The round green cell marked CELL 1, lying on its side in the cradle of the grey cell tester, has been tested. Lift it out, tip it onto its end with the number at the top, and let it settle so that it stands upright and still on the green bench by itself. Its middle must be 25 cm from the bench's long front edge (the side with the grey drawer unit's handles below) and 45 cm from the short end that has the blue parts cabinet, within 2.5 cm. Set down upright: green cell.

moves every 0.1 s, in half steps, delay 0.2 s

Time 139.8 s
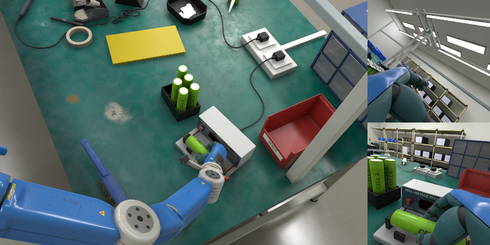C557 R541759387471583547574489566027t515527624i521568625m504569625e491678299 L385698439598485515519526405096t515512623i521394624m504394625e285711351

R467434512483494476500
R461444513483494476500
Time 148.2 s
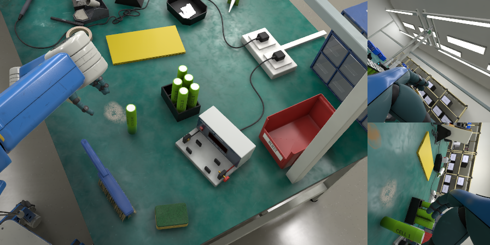C557 R456736415575558468538501592070t515505625i521590625m504589625e460646377 L384698439598485515519526405096t515512623i521394624m504394625e285712351

hold
hold
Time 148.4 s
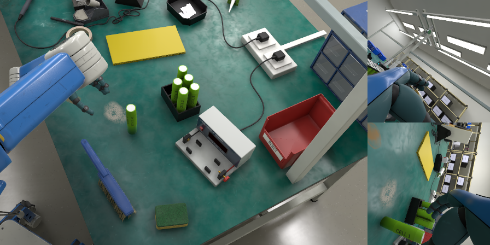C557 R456736415575558468538501592070t515505625i521590625m504589625e460646377 L384698439598485515519526405096t515512623i521394624m504394625e285712351

hold
hold
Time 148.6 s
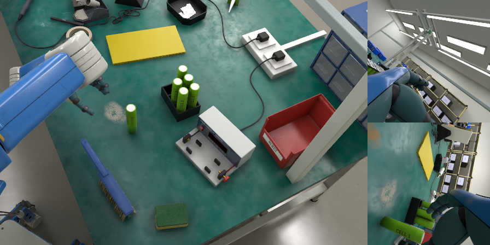C557 R456736415575558468538501592070t515505625i521590625m504589625e460646377 L384698439598485515519526405096t515512623i521394624m504394625e285712351

hold
hold
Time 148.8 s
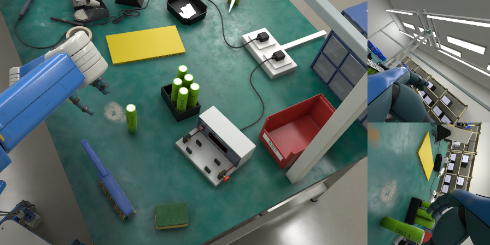C557 R456736415575558468538501592070t515505625i521590625m504589625e460646377 L384698439598485515519526405096t515512623i521394624m504394625e285712351

hold
hold
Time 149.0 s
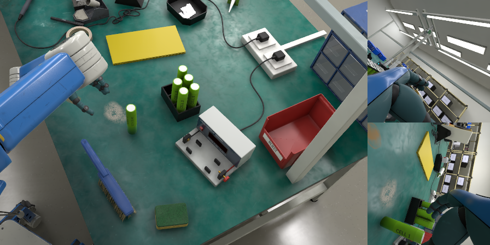C557 R456736415575558468538501592070t515505625i521590625m504589625e460646377 L384698439598485515519526405096t515512623i521394624m504394625e285712351

done
